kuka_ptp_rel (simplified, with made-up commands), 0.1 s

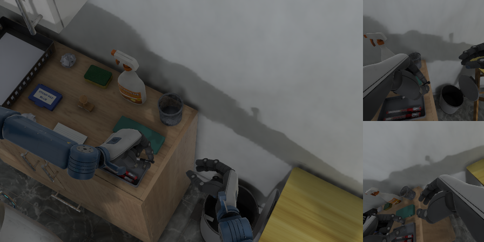R joints -7 76 -21 126 62 -18 90, 576 -262 980, 12 90 -41, 91 -26 -31, 24, tips 21 44 177, 34 90 178, 9 89 178, -14 57 94, -30 55 84. L joints 44 28 -79 128 6 -85 108, 547 -96 926, 12 -47 -87, -98 -18 -4, 0, tips 21 -53 176, 23 -80 177, 9 -64 90, -14 -60 80, -31 -59 72. Torso joints 454. Camera 110 -457 2382, 38 21 -90, 48 -88 0

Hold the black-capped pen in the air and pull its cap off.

R: PTP_REL {A1 -0.11, A2 -1.65, A3 0.33, A4 0.33, A5 -1.25, A6 -1.13, A7 1.20}
R: GRIP(23.9)
L: PTP_REL {A1 -0.82, A2 1.48, A3 1.53, A4 0.33, A5 0.91, A6 2.75, A7 2.02}
